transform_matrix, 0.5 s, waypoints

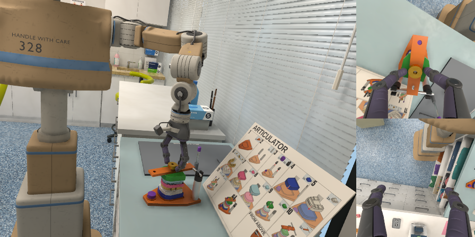R 285 -197 424, 0 0 -100, 0 100 0, 126, tips 0 -74 146, 0 74 147. L 430 381 126, 0 0 -100, -93 -37 0, 35, tips 0 26 146, 0 -26 146. Base. Camera 1106 102 509, -88 36 -30, 33 93 15
right matrix: -1.000 0.001 -0.003 0.285 0.001 1.000 0.000 -0.197 0.003 0.000 -1.000 0.424; gripper: 0.126; thumb: 0.000 -0.074 0.146; index: 0.000 0.074 0.147
left matrix: 0.372 -0.928 0.002 0.430 -0.928 -0.372 -0.003 0.381 0.004 -0.001 -1.000 0.126; gripper: 0.035; thumb: 0.000 0.026 0.146; index: 0.000 -0.026 0.146
base: 0.000 0.000 0.000

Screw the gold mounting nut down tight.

right matrix: -1.000 0.001 -0.002 0.285 0.001 1.000 0.000 -0.197 0.002 0.000 -1.000 0.424
left gripper: 0.009; thumb: 0.000 0.006 0.140; index: 0.000 0.001 0.137
